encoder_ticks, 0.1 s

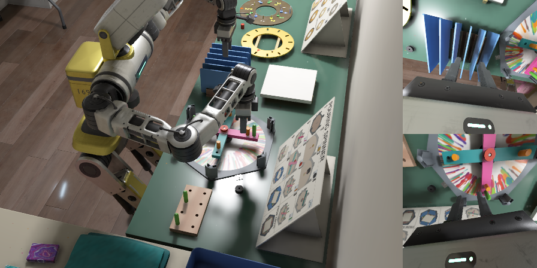R joints 90 22 -79 90 -90 100 62, 458 -57 147, 0 1 -100, -11 99 1, 32. L joints 117 75 -101 123 104 -99 45, 341 305 184, 0 0 -100, -7 -100 0, 41. Torso joints 348. Base. Camera 611 -1177 1227, -18 69 -70, 98 21 -5
3068,2294,1145,3071,1019,3187,2752,32,3379,2898,902,3444,3232,919,2555,41,348,0,0,2048

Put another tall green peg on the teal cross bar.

3063,2403,1162,3198,1044,3205,2663,32,3379,2898,902,3445,3232,919,2556,41,348,0,0,2048
